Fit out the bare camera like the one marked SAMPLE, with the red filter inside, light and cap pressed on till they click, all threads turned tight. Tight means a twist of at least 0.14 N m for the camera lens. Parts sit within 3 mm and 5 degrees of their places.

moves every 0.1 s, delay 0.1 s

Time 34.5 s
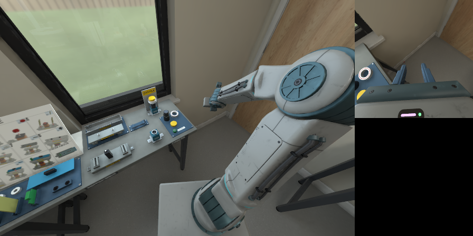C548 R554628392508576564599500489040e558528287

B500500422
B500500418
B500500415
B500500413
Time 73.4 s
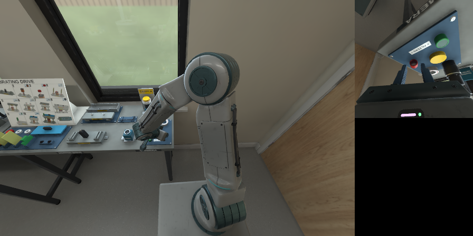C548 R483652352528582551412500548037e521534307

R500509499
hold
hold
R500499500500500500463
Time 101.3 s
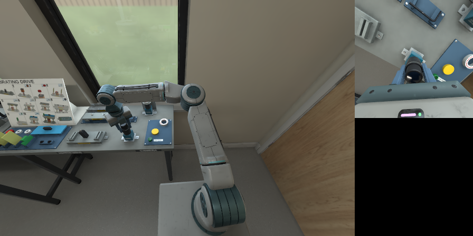C548 R429636349500600501582500557042e518579349

R500500499500559501500
R500500499500559501500
R500500499500559502500e500484491
R500499499500559502500
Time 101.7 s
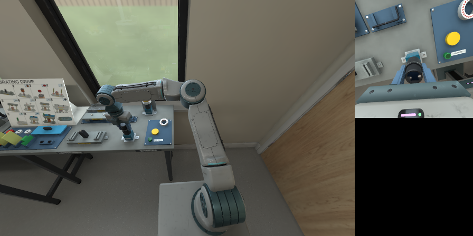C548 R429636349501600501598499478042e517573346

R500499499500558502500
R500499499500559502500e500484489
R500499499500559502500
R500499499500559502500
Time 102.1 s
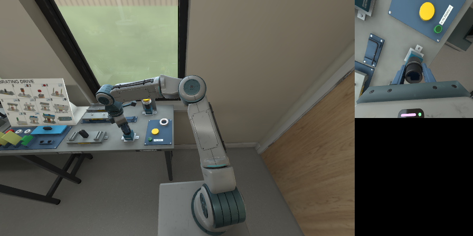C548 R429636349501600500549499413042e516566341

R500499499501559502500e498482487
R500498499501559502500
R501498499501558501500
R501498499501558501500e495483484
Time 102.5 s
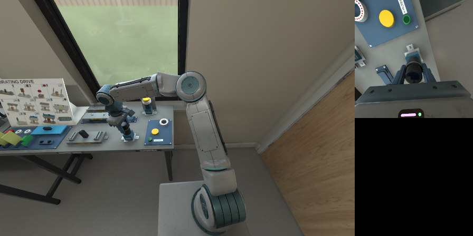C548 R429636349500600500469500405042e515560336

R501498499500559501500
R500498499500559501500
R500498499500559501500e493486483
R500498498500559501500
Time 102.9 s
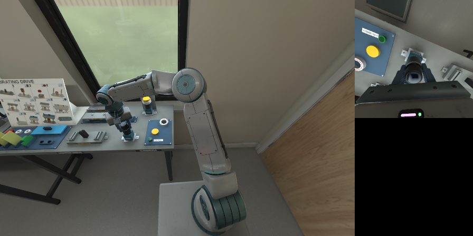C548 R429637349500600500409500459042e512554330

R500497498500559502500
R500497498500559502500e494488484
R500497498500558502500
R499497498500558502500
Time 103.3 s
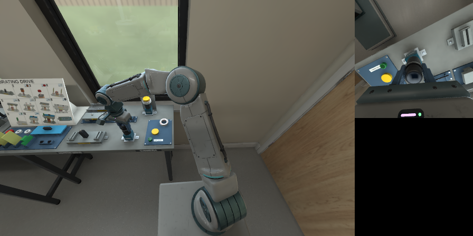C548 R430637349501600500408501540042e509549323

R499497498500559503500
R499497498500559503500e495491485
R499496499501557503500
R499496499501549502500
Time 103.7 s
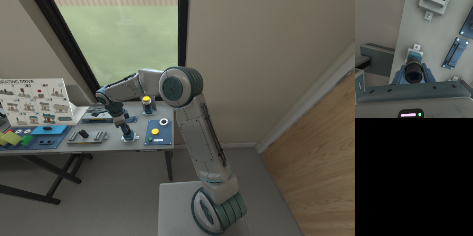C548 R430637349501600499467501595042e506546317

R499496499501539502512
R499496499501522502500
R499496499501508501500
hold
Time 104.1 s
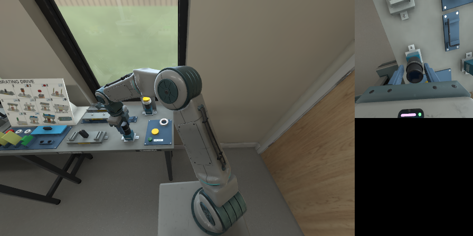C548 R429636349500600500513500599054e504544313

R500501501501498500500
R500500500501487500500
R500500500500472500500e506503509
R500501500500457499500
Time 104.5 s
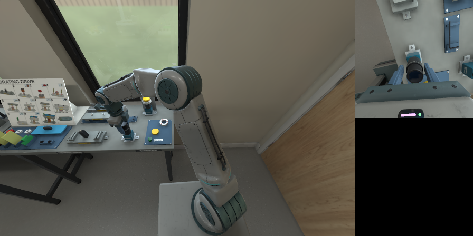C548 R429636349500600501501499600054e504544313

R501501501500447499500
R501500500501443499500e510507515
R501500500501442499500
R501500500500442499500
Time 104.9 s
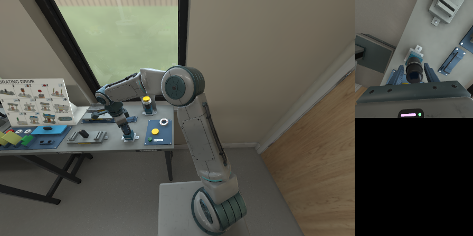C548 R430636349500600501433499574054e507546318

R500500500500442499500e508510516
R500500500500442499500
R500501500500441499500
R500500500500441499500e508512517
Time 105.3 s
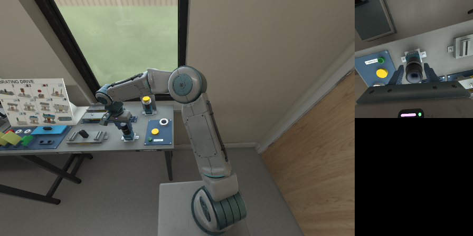C548 R430636349500600500400500501054e510550325

R500500500501442499500
R501500500501442499500e508514517
R500501499500441499500
R500501501500442499500
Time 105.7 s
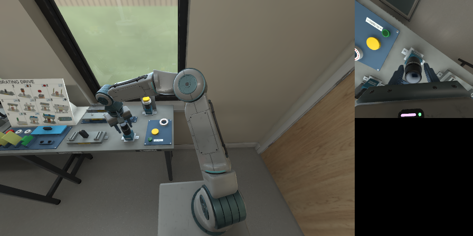C548 R429636349500600501433500426054e514555331

R500500500500442499500e505516515
R500500499501442499500
R500501500501441499500e505518515
R500500500501441499500
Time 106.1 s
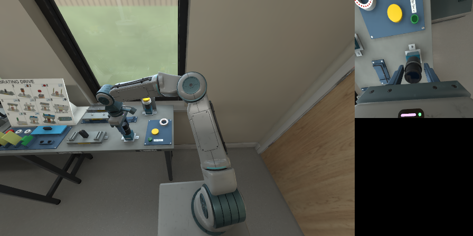C548 R429636349500600501509501400054e516561337

R500500500500442499500
R500500500500442499500e503517512
R500501500500442499500
R501501500500442499500e502518511
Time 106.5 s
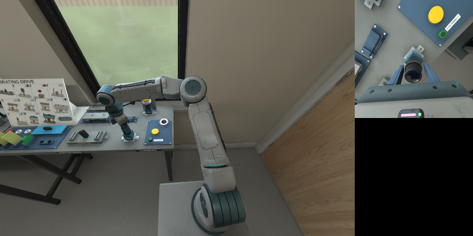C548 R429636349500600500580500440054e517568343

R500500499501441499500
R500500500501441499500e501518510
R500500500500441499500
R500501500500442499500
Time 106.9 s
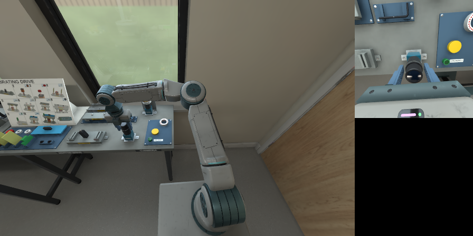C548 R429636349500600501598500519054e518575347

R500500499500443500500e500515507
R500500499500451500500
R501500500500462499500
R501500500500478499500
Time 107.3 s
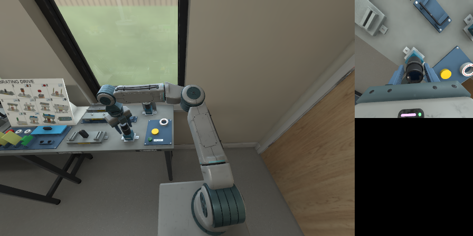C548 R429636349500600500560500580054e518581350

hold
R500500500
R500500500500500500460
R500500500500500500460
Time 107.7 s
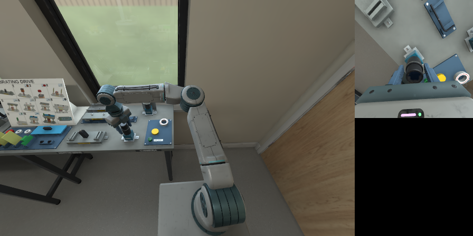C548 R429636349500600500549500587053e518582350

R499500499500500501460
R499500499500500501490
R499500499500500500490
R499500498500500500490
hold
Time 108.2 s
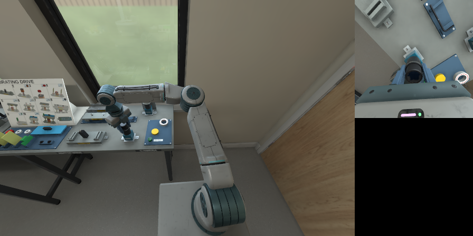C548 R429636349500600500549500587042e517582350

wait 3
R499500499500511500500e499501500
R499500499500524501500
R499500499500539501500
R499500499500551501500e500488495
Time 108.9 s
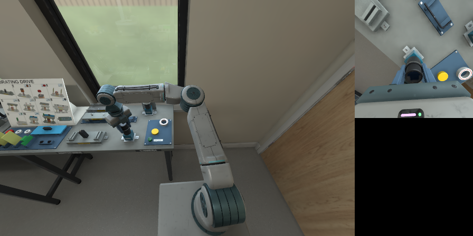C548 R429636349500600500562500579042e517581350

R499500499500558501500
R499499499500559502500e501485493
R499499500500559502500
R500499500500559502500e501484491
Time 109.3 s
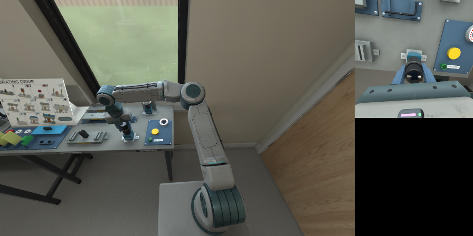C548 R429636349501600500599499515042e517576347

R500499500500559502500
R500499500500559502500e500483490
R500499500501559502500
R500499500501558502500e500483489
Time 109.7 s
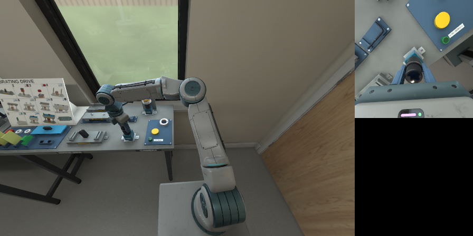C548 R429636349501600500577499436042e517569343

R501499499501558502500
R501498499501559502500e499482487
R501498499501559501500
R501498499501558501500
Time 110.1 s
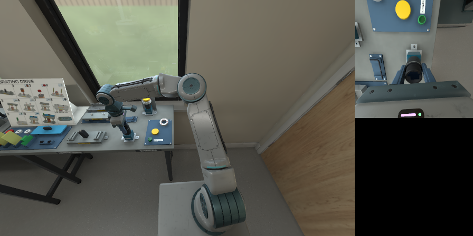C548 R429636349500600500505500400042e516562338

R501498499501558501500e496483484
R501498499500559501500
R501498498500559501500
R501497498500558501500e494485484
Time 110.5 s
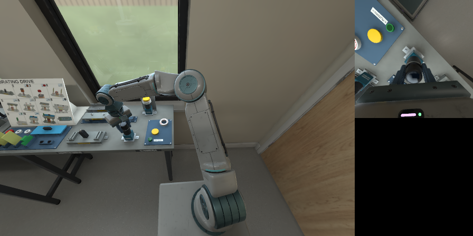C548 R429636349500600500429500429042e514556332

R501497498500558502500
R500497498500559502500
R500497498500559502500e494488484
R500497498500558502500
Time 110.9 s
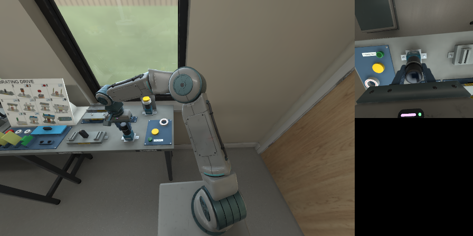C548 R430637349501600501400501505042e510550325

R499497498500558502500
R499497498500559503500
R499496498500559503500e495491485
R498496498501556503500e495492486
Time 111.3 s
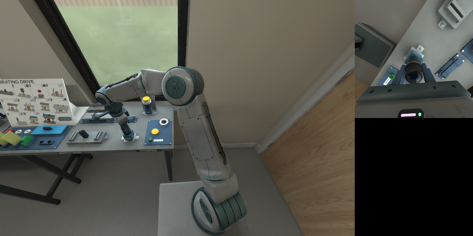C548 R430637349501600500436501577042e507547319

R498496498501545502500
R498496498501533502512
R498496498501518502500
hold
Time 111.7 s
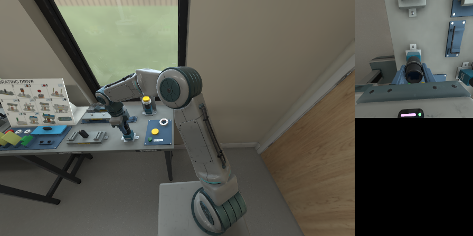C548 R429636349501600500497500600053e504545315

R501500502
R501500501500498500500
R501500500500491500500
R500501500500481500500
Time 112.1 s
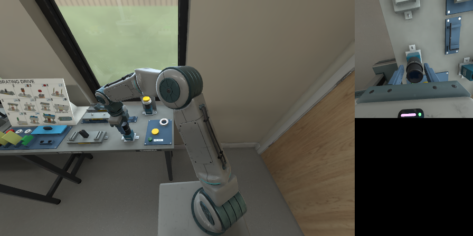C548 R429636349500600500502500600054e504544314

R500501500501467499500
R501500500501458499500e507505511
R501500500500462499500
R501500501500473500500
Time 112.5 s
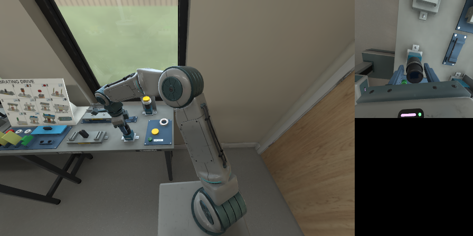C548 R429636349500600501461499592054e506545317

R499500500500486500500
R500500500500495500500
hold
R500500500500500500460
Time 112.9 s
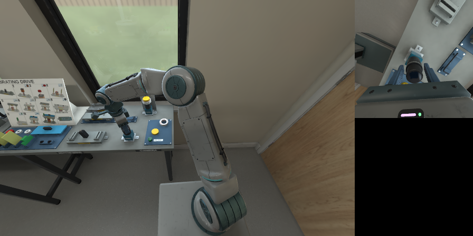C548 R429636349500600500439500579054e507546319

R500500499500500500460
R500500500500500500460
R500500499500500500490
R500500499500500500490
R500500499500500500490
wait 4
R500500499500511500500
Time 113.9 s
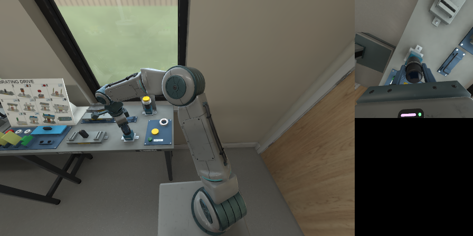C548 R429636349500600500439500579042e507546319

R500500499500523500500
R500499499500538501500
R500499499499548501500e495495490
R500499499499545501500
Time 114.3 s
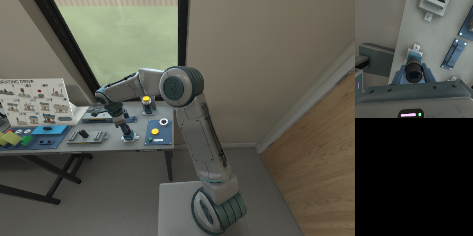C548 R429636349500600501464499593042e506545316

R500499499500533501500
R500499499500518501500
R500499499500508501500
hold
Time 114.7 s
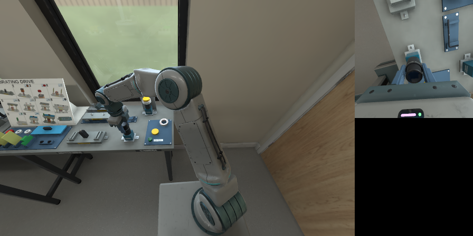C548 R429636349500600501511499599042e504544314

hold
R500499499500501501512
hold
hold
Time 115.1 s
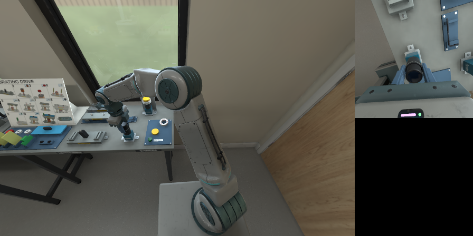C548 R429636349500600501512499599042e504544313

hold
R500500500500499500500
R500500500500490500500
R500500500500478499500
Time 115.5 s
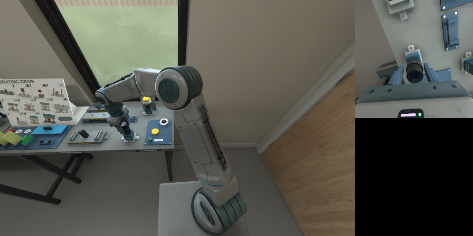C548 R429636349500600501513499599054e504544313

R501500501500463499500
R501500500501451499500e509506513
R501500500501445499500
R501500500500444499500
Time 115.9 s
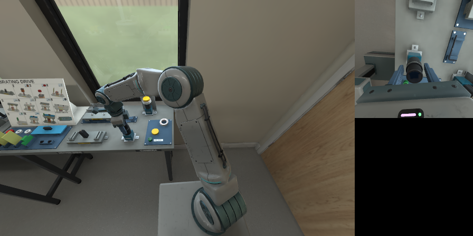C548 R429636349500600501465499594054e506545317

R500500500500444499500
R500501500500446499500e508509516
R500501500500456499500
R500500500500469500500
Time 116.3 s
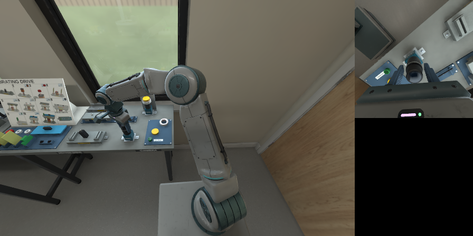C548 R430636349500600500409500541054e509548322

R500499500500483500500
hold
hold
R500501499500500500460
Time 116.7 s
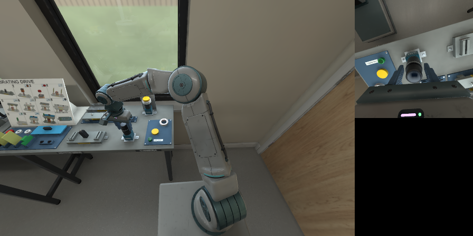C548 R429636349500600500401500513054e510550325

R500500499500500500460
R500500500500500500460
R500500500500500500490
R500500500500502500490
R500500500500508500490
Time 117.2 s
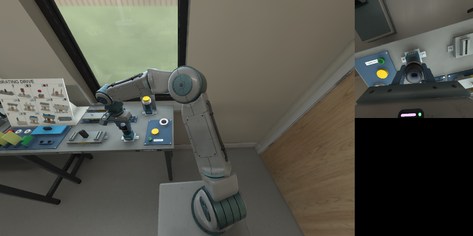C548 R429636349500600500401500513042e510550325

R500500500500516500500
R500500500500521500500
R500500500500521500500e498498497
R500500500500514501500
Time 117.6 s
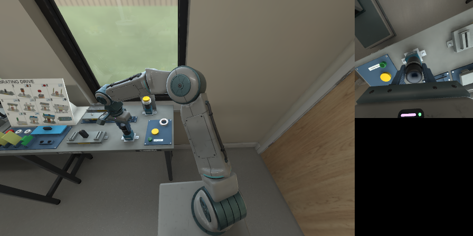C548 R429636349500600500404500530043e509549323

hold
R500500500500503501500
hold
hold
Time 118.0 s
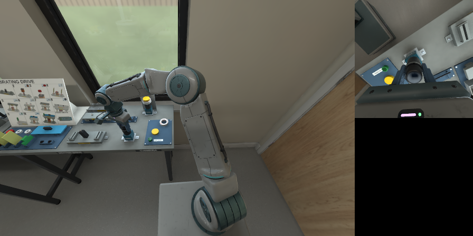C548 R429636349501600500408500540042e509549323

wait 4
R501501501
hold
hold
R501501501500502501512
hold
R500500500
hold
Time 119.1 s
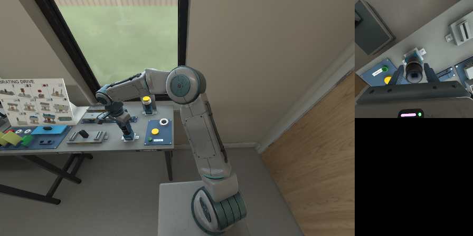C548 R430636349500600500409500541054e509549323

R500499499500511500500
R500500500500529501500
R500500500500542501500
R500500500499547501500
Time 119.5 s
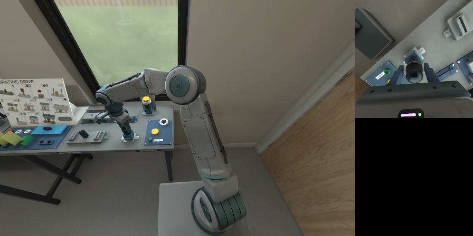C548 R430636349500600501418500557054e509547321

R500499500499548501500e494495490
R500499500500548501500
R500499500500548501500
R500499499500547501500
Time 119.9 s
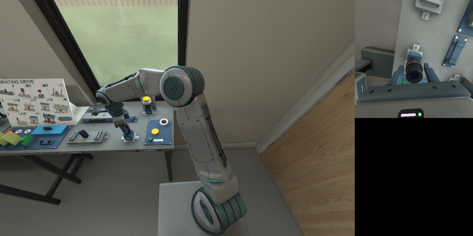C548 R430636349500600500471500596054e506545316

R500492500500537500503e490492481
R500477500500519500500e493490478
R504464501501508501500
R513458506504506503500
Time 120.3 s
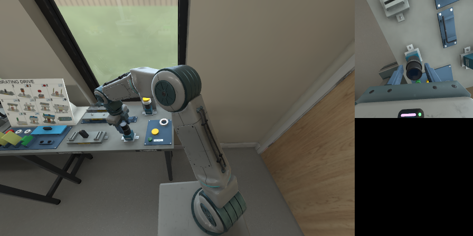C548 R430632349500600501522499598057e503542309

R522466511506509504511
R528483513508512505500
R530500515509515506500
R531509516510515507500e514485474
